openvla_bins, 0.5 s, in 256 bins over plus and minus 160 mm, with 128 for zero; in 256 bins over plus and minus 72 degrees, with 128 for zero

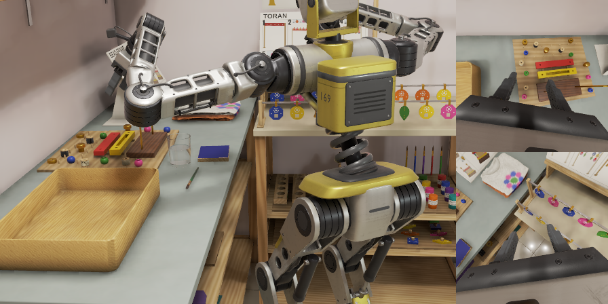R 270 -313 2090, -37 65 67, 73 -24 64, 60. L -308 -178 1747, -51 71 48, 40 -30 87, 61. Base. Camera 591, -4 -95 -31

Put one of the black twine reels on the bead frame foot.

128 128 128 128 128 128 139 109 140 162 130 135 132 126 128 128 128
